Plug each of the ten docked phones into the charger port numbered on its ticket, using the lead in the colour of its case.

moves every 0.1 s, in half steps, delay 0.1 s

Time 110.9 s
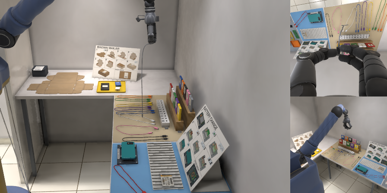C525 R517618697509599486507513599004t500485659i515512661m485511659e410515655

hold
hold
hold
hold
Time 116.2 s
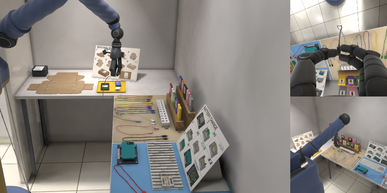C525 R458675702494598482520518596004t500486659i515513661m485511661e416532635

R472570494502500501500
R486572483504500499500
R502568473506504499500
R514562466508508498500
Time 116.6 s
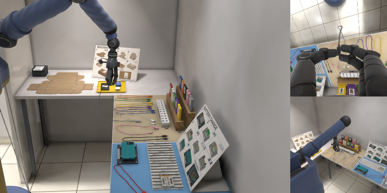C525 R453691701493598483520518596004t500486658i515513661m485512661e421539635

R528558462507506496500
R535556465507504496500
R540556470507504496500
R543556475505502497500
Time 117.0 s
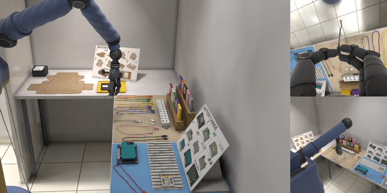C525 R459705694494599489524513596004t500486658i515513661m485512661e423545632

R547554480505500495500
R548554486505500495500
R549554490505500495500
R552554494505500495500
